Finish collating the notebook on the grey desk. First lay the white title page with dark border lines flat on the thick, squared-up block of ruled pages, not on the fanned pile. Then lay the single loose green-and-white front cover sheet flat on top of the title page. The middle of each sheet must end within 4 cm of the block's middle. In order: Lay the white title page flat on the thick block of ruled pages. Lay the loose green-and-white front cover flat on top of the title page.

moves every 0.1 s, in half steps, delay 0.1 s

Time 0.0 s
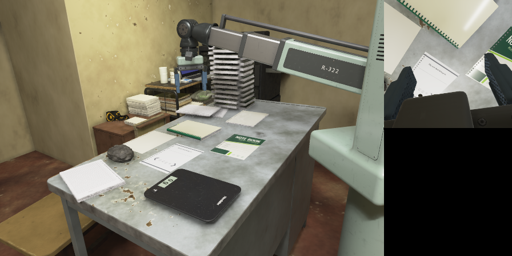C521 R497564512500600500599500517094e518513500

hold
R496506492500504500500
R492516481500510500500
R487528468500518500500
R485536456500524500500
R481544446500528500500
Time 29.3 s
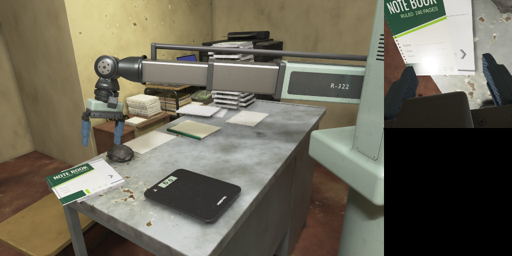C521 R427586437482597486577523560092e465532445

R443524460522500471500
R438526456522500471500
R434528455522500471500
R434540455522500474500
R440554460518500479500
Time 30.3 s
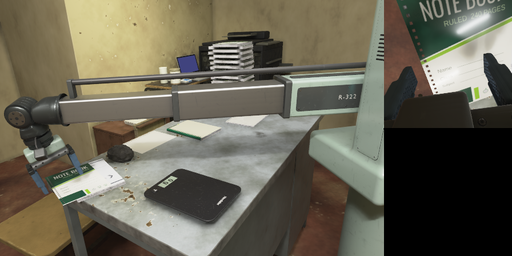C521 R402607420517597514577478560092e417550414

R514504511
R521498516
R520498517
R520498517
R519498514
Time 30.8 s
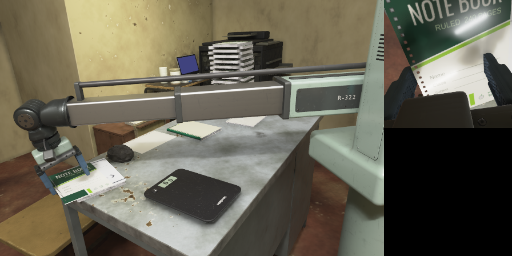C521 R406609424518597514577477560092e421553416

R511498508
R505498504
hold
hold
R492490494
R486476489
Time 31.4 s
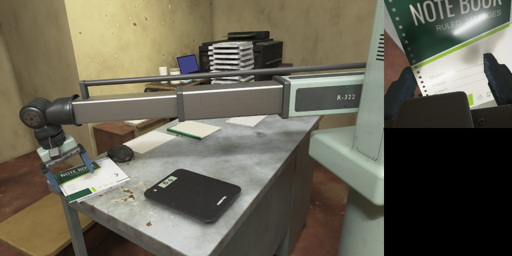C521 R409608425518597514577477560092e423552418

R485456486
R493442492
R510432507498500503500
R529428524495500506500
R550436540493500510500
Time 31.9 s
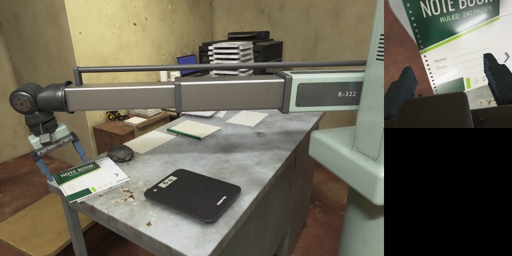C521 R407596424517598514577478560092e422541417

R561446548490500513500
R568456556489500514500
R565464554489500512500
R560472550490500510500
R553476542493500510500
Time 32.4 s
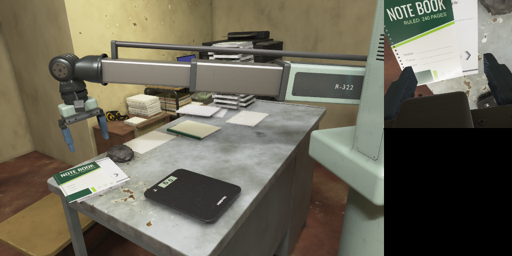C521 R422583436507600505579492561092e443528433

R544480535494500508500
R532488524495500506500
R516494515
hold
hold
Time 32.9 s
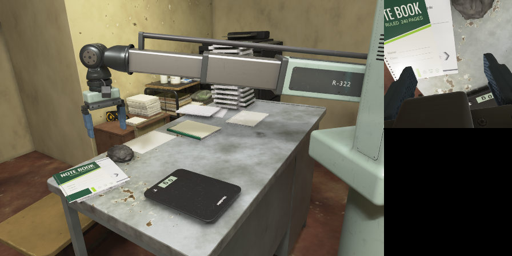C521 R432578445500600500579500562092e457524443

hold
hold
hold
hold
hold
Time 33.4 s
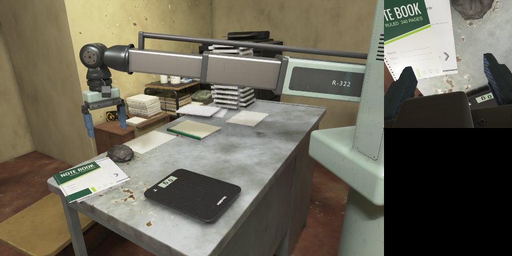C521 R432578445500600500579500562092e457524443

hold
hold
hold
hold
hold
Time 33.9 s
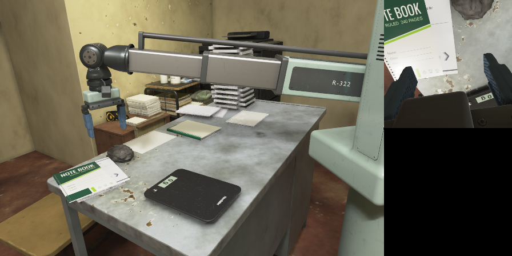C521 R432578445500600500579500562092e457524442

done
